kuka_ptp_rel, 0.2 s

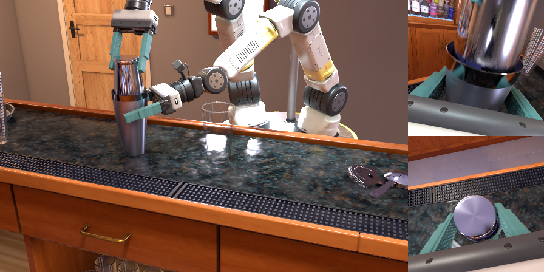R joints -20 26 -48 58 24 73 154, 722 -287 242, 51 3 -86, 6 -100 0, 68. L joints -31 36 2 94 154 23 12, 734 -300 121, 70 -69 -21, -70 -71 0, 87. Camera 1679 286 484, -87 -33 -37, -35 94 -1

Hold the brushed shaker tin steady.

R: GRIP(58.0)
L: GRIP(77.0)
